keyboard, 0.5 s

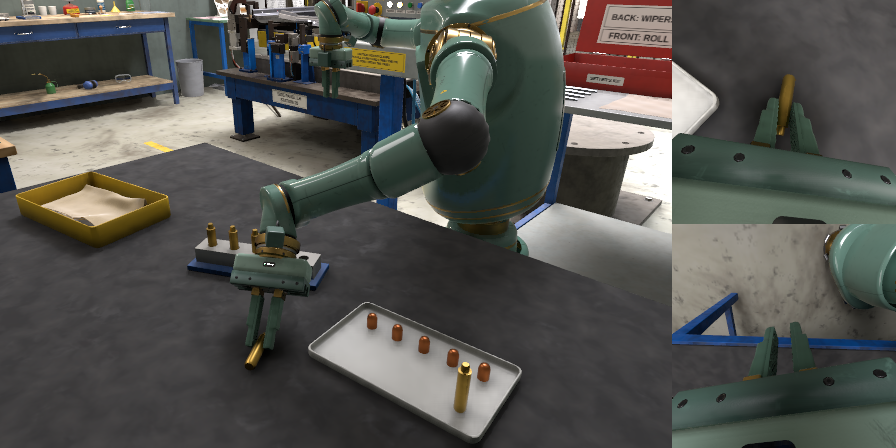R -16 292 1444, -1 100 0, 88 1 -48, 16. L -110 470 587, -14 70 -70, -98 0 19, 15. Base. Camera 486, 0 44 90, 100 0 0

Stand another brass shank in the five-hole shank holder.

L> r7 x15
